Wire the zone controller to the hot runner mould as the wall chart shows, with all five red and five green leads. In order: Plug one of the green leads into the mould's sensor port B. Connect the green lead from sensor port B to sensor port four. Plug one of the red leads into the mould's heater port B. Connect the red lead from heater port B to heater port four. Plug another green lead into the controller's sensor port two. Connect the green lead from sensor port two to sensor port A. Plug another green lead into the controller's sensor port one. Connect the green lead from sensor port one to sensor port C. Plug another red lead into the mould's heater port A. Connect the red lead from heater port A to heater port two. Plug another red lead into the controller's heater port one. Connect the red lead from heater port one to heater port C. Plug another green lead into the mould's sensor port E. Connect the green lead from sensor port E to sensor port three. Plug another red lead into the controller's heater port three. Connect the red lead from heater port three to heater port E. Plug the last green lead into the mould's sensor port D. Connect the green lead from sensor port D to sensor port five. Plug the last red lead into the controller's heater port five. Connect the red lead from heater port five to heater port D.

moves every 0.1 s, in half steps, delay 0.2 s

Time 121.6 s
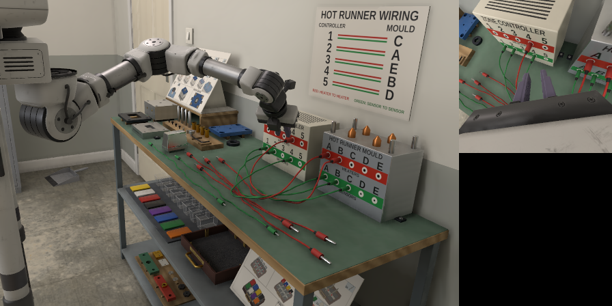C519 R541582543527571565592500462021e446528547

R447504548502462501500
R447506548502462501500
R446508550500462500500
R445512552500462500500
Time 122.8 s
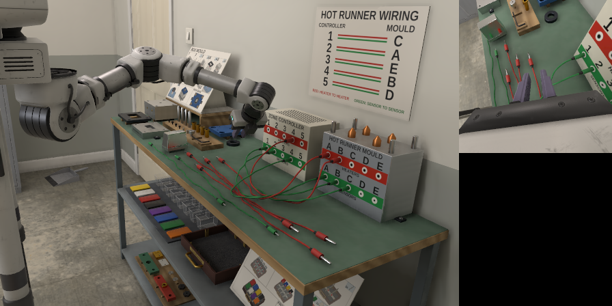C519 R508598576472571565592500540021e438535555

R478568528500490500500
R486552520500494500500
R492536512
R497518505
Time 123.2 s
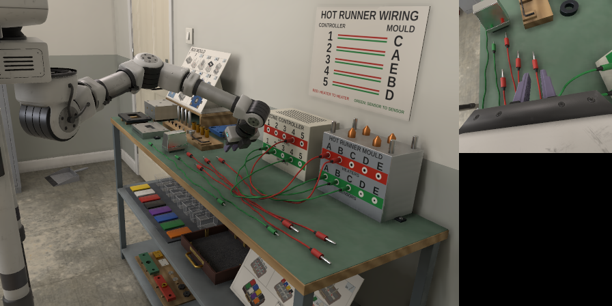C519 R503612582466571562588500548021e437541556

R499506502
hold
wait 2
R495504507
R490512518
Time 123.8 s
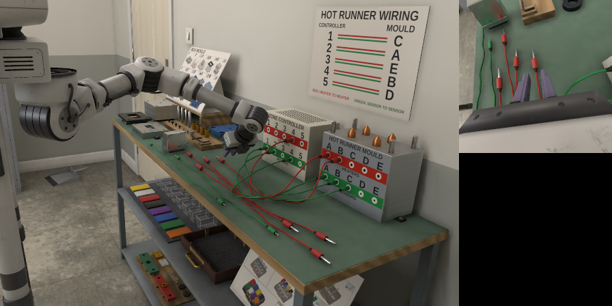C519 R502614583466571562588500548021e437542557

R483522527
R480528532
R480530532500502500500
R483528527
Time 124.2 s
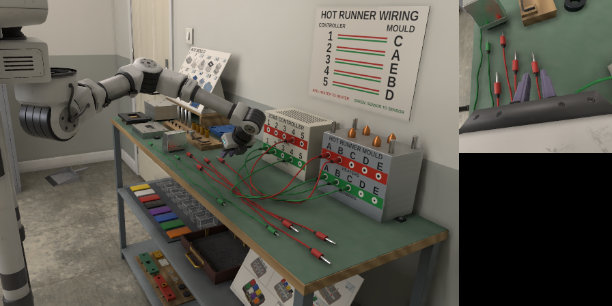C519 R499618588466571562588500548021e435544558

R490524518
R493520510
R497512505
R499506502
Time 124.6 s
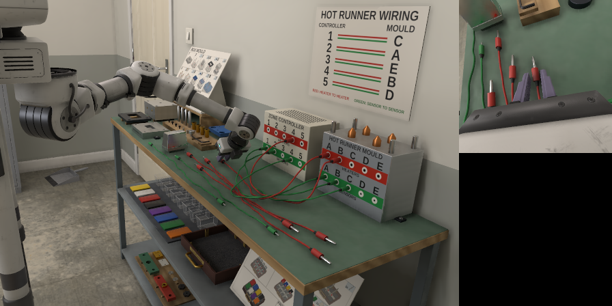C519 R497623592466571562588500547021e433547559

hold
R500502500500500500479
hold
hold
hold
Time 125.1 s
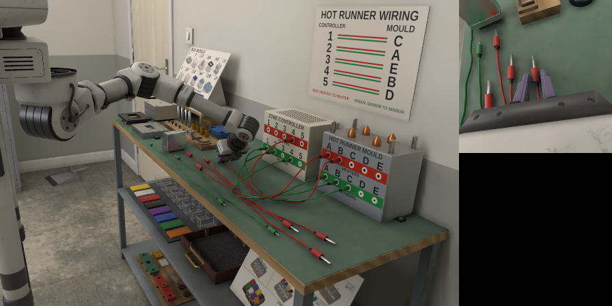C519 R497624592466571562588500547021e433547560

hold
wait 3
R500490500
R501478498500502500500
R502460497500506500500
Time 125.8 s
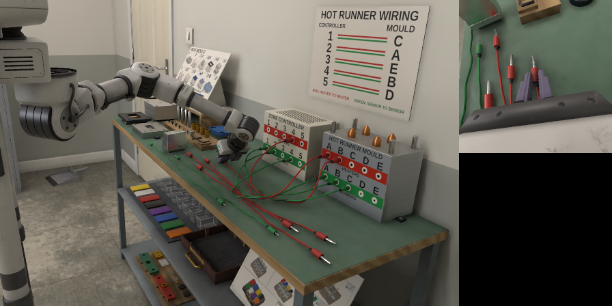C519 R497624592466571562588500547014e433547560

R502444494500510500500
R504428491500518500500
R505418486500528500500
R505422482500534500500
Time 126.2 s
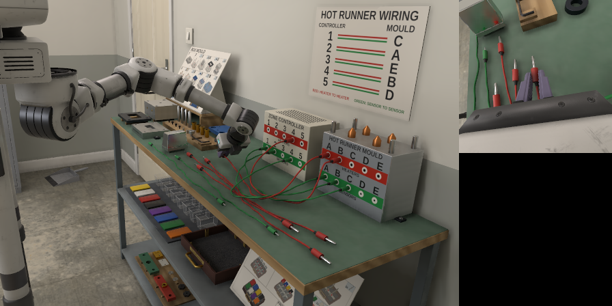C519 R497615591470571564591500542014e429539560

R506432480500536500500
R509448480500538500500e454464503
R511458481499540502500e449490511
R512470479499540502500e451508515
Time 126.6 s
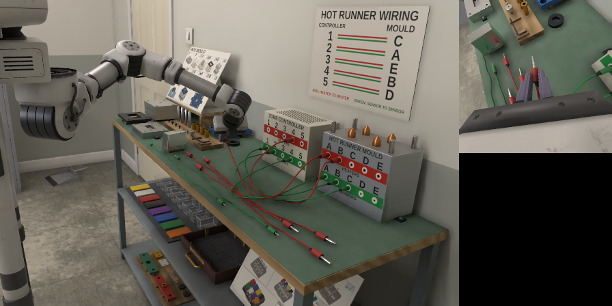C519 R498599588487570570598500519014e420528560

R514478480500538500500e451520517
R515482481500538500500e455512513
R519486484500540500500
R523490484500540500500
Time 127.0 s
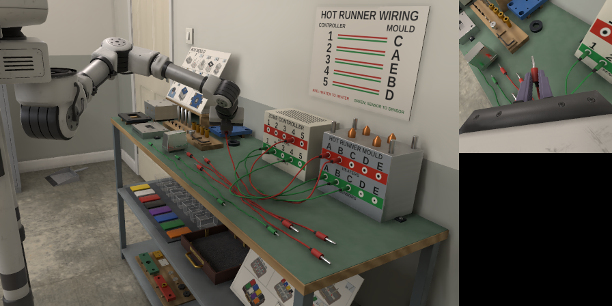C519 R501593583507570571600500491014e410531563

R525494485498538499500
R528496488498538499500
R531498490500540500500
R536500493500540500500
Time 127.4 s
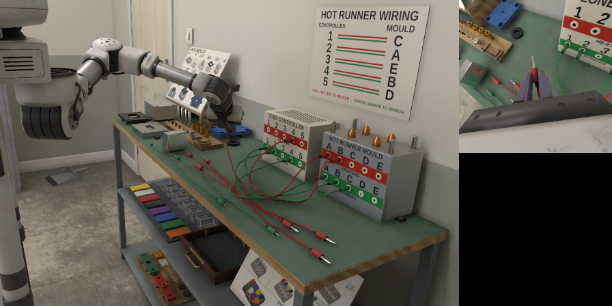C519 R506591580526571566593500463014e404530563

R539502493499540502500
R544504496499540502500
R546506500500540500500
R551506504498538499500
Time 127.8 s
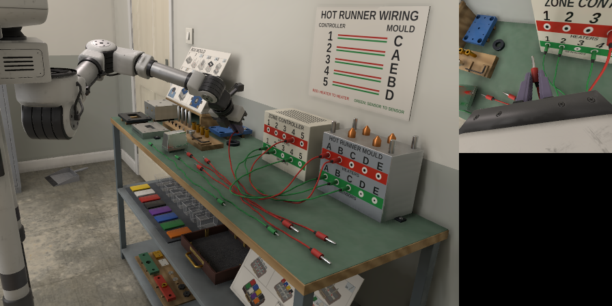C519 R513591578543571556579501438014e401532564

R554506506498536499500
R556508507500532500500
R552510512500526500500
R542508512500516500500e524510500
